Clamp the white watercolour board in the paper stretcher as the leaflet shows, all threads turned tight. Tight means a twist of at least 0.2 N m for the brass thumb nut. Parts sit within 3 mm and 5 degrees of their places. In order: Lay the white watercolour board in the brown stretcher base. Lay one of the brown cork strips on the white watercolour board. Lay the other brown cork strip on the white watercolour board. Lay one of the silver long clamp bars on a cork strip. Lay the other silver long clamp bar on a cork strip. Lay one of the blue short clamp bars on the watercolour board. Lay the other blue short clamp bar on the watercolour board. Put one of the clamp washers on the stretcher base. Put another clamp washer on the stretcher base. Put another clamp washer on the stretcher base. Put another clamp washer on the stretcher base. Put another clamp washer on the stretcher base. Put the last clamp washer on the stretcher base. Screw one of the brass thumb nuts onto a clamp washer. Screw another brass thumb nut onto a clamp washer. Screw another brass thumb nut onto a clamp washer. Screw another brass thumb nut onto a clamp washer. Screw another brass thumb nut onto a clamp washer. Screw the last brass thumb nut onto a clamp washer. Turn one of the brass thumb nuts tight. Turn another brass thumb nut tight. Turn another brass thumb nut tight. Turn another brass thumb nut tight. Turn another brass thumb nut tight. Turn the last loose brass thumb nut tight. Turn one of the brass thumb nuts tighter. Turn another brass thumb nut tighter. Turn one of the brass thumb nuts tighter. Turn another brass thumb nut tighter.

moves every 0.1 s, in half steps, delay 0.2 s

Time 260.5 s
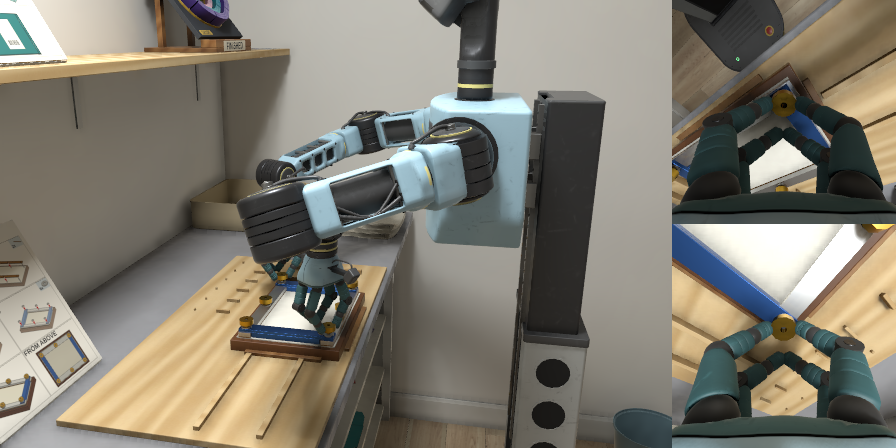C517 R467626586499600500409500458019t518482630i519518630m481505626r481495625e520556638 L492626520500600500425500434019t519517630i519482630m481493626r481505626e481556446

R524498497500644500500t500513496i500479492m500493498r500507498e508506506 L524498503500644500500t500489497i500517494m500504499r500497499e489476518
R524498491500646500500t500512496i500480492m500494498r500505498e506506504 L526498499500646500500i500516495m500503500r500498500e492474512
R521498487500648500500t500511497i500482494m500497499r500504499e504508500 L524500493500648500500t500490497i500515495m500502500r500499500e492476508
R519500483500648500500t500509498i500485495m500499500r500501500 L522500489500648500500t500492498i500512496m500500501r500501501e496476502
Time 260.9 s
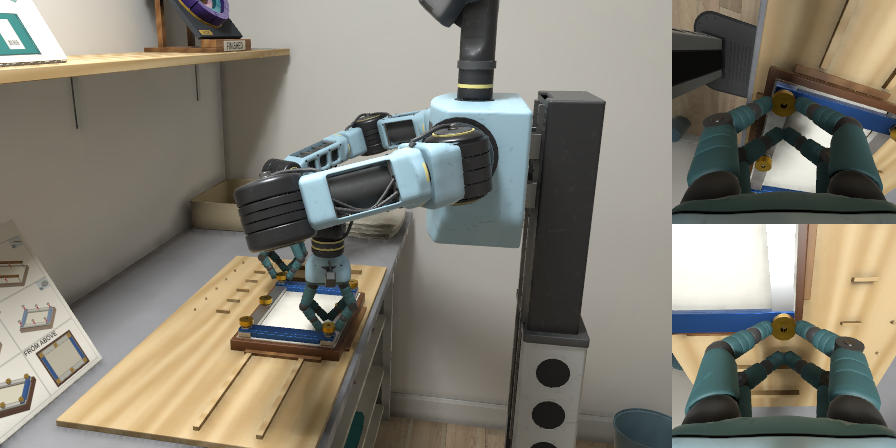C517 R470626586500600501406500533019t519482630i519518631m481506627r481494627e522557640 L496626521500600500400500505019t519518630i519482631m481493627r481505626e480554449

R515500481500648500500t500508498i500487496m500501501r500499501 L519500483500648500500t500494498i500510497m500497501r500503501e498472496
R509500478500648500500t500506498i500490497m500503501r500497501 L515500481500646500500t500495499i500507498m500495502r500505502
R505500476500646500500t500505499i500492498m500505502r500495502 L511500478500646500500t500496499i500505498m500494502r500506502
R499500476500646500500t500504499i500494498m500506502r500494502 L505500476500646500500t500497499i500504499m500494502r500506502
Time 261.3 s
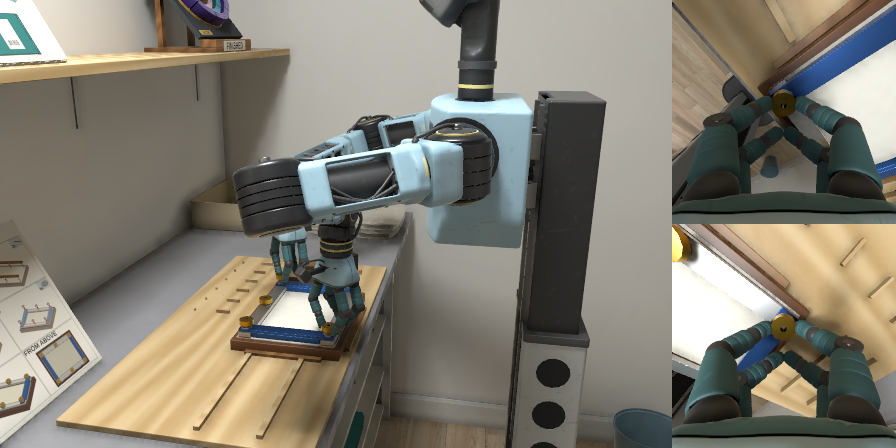C517 R473626583500600500467500594020t518481631i519518631m481507628r481493628e523559640 L499626520500600500442500581020t519518631i519482631m481491628r481508628e479549449

R495500478500648500500t500503500i500495499m500506502r500494502 L501500476500646500500e504470488
R489500480500648500500t500503499 L495500476500648500500i500506498m500498500r500502500
R485500483500648500500 L491500478500648500500t500495499i500508498m500502499r500498500
R482500487500646500500 L487500481500648500500t500493498i500511497m500505498r500495498
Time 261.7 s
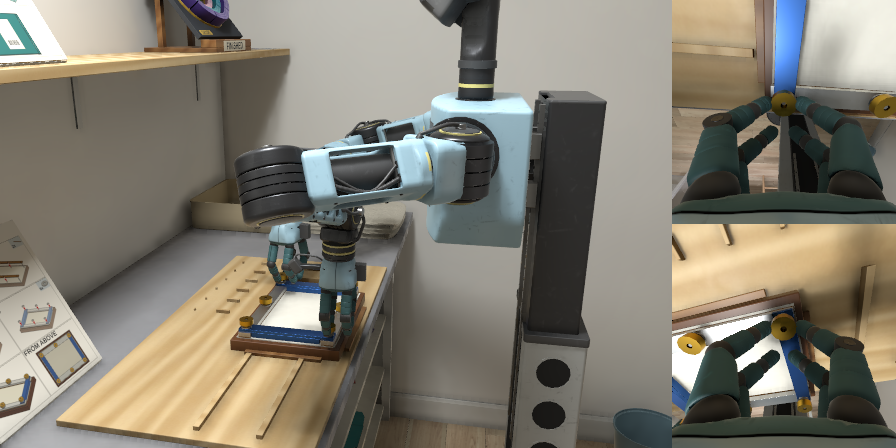C517 R473626579501600500553500585022t518481631i519519632m481513630r481487630e522562637 L500626516500600501526500596021t519518631i519481631m481485630r481514630e480545447

R480500491500648500500i500493498r500501500 L483500485500646500500t500491497i500512496m500507497r500493497
R480500497500648500500t500505499i500491497m500498499r500503499 L480500491498646500500m500505498r500495498e500470502
R480500503502648500500i500490497m500496499r500504499 L478500495498646500500t499493498i500510497m500501500r500499500e498468508
R480500507502646500500 L478500501500648500500t499494498i500509497m500498501r500502501e497470514
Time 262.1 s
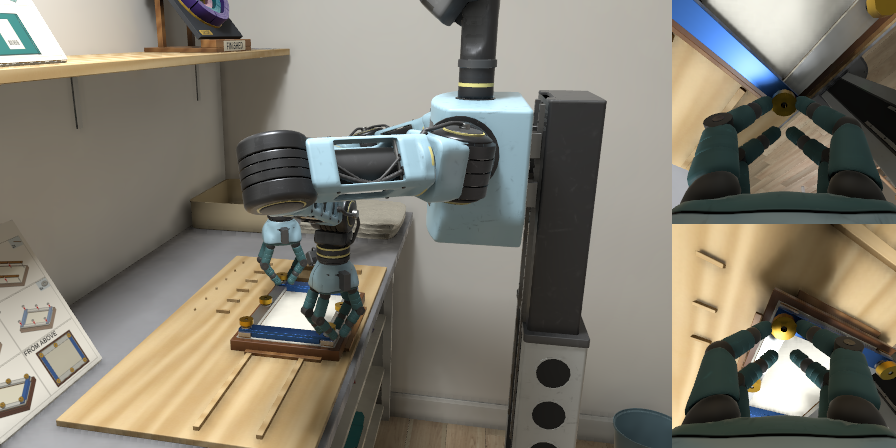C517 R469626577501600499599499512022t518481631i519519632m481514630r481486630e520565634 L497626513500600501592499540020t519518631i519482631m481490628r481509628e481540445

R482500511500646500500i500491497m500498499r500501499 L480498505500648500500i500508497m500497501
R485500515500646502500i500493498m500501500r500499500 L482500511500648500500t500495499i500507498m500497501r500503501
R489500520500648502500t501503499i500494498m500503501r500497501 L483500515500648500500i500507498m500497501r500503501
R493500522500648500500i500495498m500504501r500496501 L487500520500648500500m500499501r500502501
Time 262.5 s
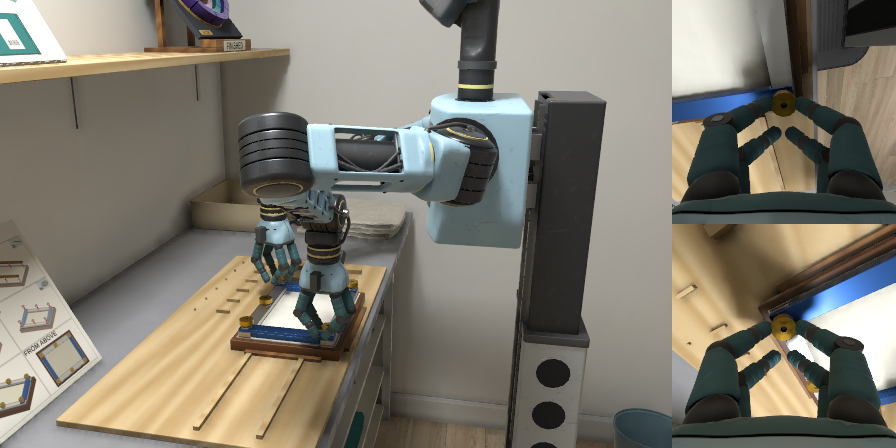C517 R466626578501600499572499430021t518481631i519519631m481511629r481489629e520569632 L493626513501600500588499453021t518518631i519481631m481489628r481509628e481535447

R497500522500640500500i500495499e510510502 L491500520500638500500e491482532
R501500516500596500500i500494498m500501500r500499500 L497500514500598502500
R502500508500550500500t500505498i500491497m500497499r500503499 Lt500496499i500506498m500499500r500501500
Rt500507498i501488496m500494498r500506498 Lm500498500
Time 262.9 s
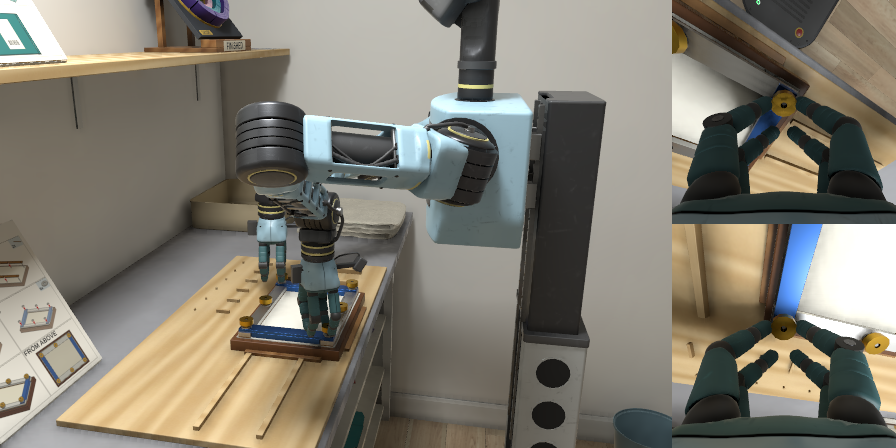C517 R464626582500600499493499400022t519481631i519519631m481514630r481485630e522572632 L491626516501600499522499402021t519518631i519481631m481488629r481512629e479532451

Ri501487496m500494498r500506498 L502500500500502500500i500505499r500502501
Rt500507498i501487496 Lt500497499m500498501
Ri501488496 Lt500496499i499506498m500499500r500501500
Rt500505499i501492498m500501500r500499500 Lt500497499i500505499m500501500r500499500
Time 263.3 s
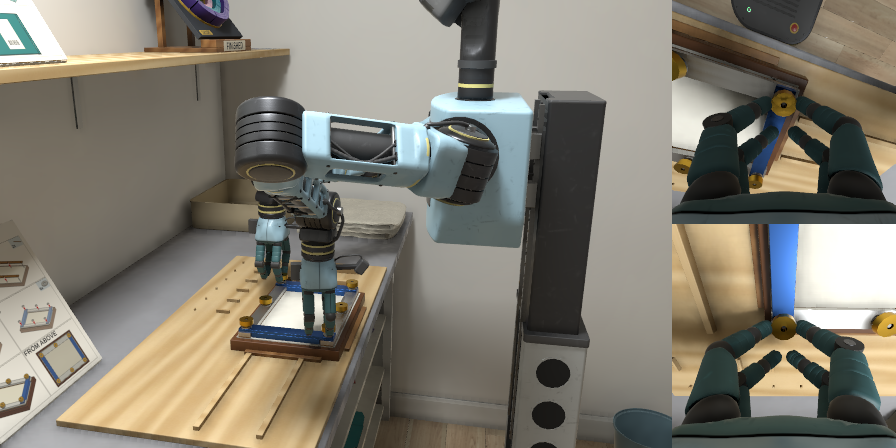C517 R464626582500600499481499402021t519481631i519518631m481510628r481490628e522572633 L491626516500600499509499400021t519518631i519481631m481486629r481513629e479531453

R502498498500496502500t500502499i500497499m500501500r500499500 L502500500500498500500t500499500i500502500m500501500r500499500
R502498498500494502500t500499500i500501500m500502500r500498500 L502500498500494500500t500501500i500499500m500499500r500501500
R502500498500492500500t500497500i500503500m500504501r500496501 L502500498500492500500t500503500i500497500m500496500r500504500
R502500498502484500500t500495500i500505500m500506501r500494501 L502500498500484500500t500505500i500495500m500494500r500506500
R502500492502448500500 L504500492500448500500
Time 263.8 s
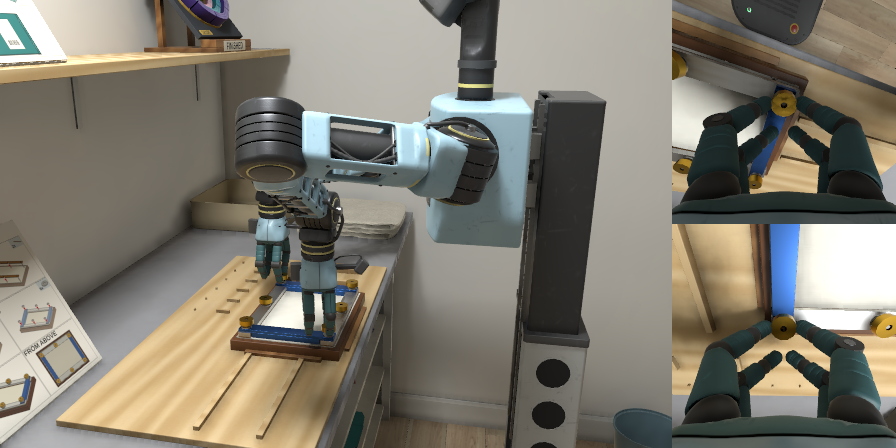C517 R464626582499600499482499402022t519480631i519519631m481510628r481490628e522572633 L491626516500600499511499401022t519519631i519481631m481486630r481513630e479531453

R503498484500406500500t500499500m500507501r500493501 L507498484500406500500i500498500m500496501r500506501
R507498480500376500500m500507502r500493502 L513498480500374502500m500496501r500505501
R511498478500364500500t500501500m500507502r500493502 L515498483500364502500r500504501e507514474
R515498483500362500500t500499500m500505501 L519500487500362500500m500497501r500503501e507518482
